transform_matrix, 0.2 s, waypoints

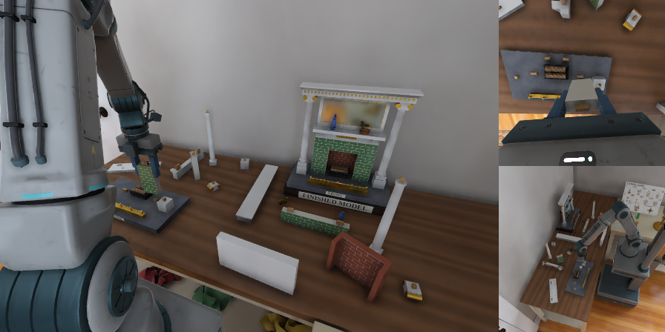R 431 259 138, 0 -1 -100, 12 -99 1, 50. Base. Camera -16 -258 525, 79 33 -52, 37 -93 -2
matrix: 0.993 0.119 -0.001 0.431 0.119 -0.993 -0.008 0.259 -0.002 0.007 -1.000 0.138; gripper: 0.050
base: 0.000 0.000 0.000

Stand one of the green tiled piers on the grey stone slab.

matrix: 1.000 -0.003 0.007 0.436 -0.003 -1.000 -0.008 0.263 0.007 0.008 -1.000 0.124; gripper: 0.040
